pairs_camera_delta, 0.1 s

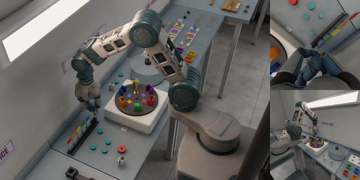R -190 77 1286, 1 72 70, -89 -31 33, 0, tips 0 -8 156, -23 0 97, 0 8 155, 15 0 128. Base. Camera 1055, -1 -72 -69

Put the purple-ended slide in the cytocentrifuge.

position x=+16 y=-30 z=-34 rotation rx=+0.1 ry=+4.7 rz=+4.5 thumb thumb_x=+0 thumb_y=+4 thumb_z=-2 index index_x=-1 index_y=+0 index_z=+1 middle middle_x=+0 middle_y=-8 middle_z=-5 ring ring_x=+3 ring_y=+0 ring_z=-3 | base forward=+0 left=+0 turn_left=+0.0
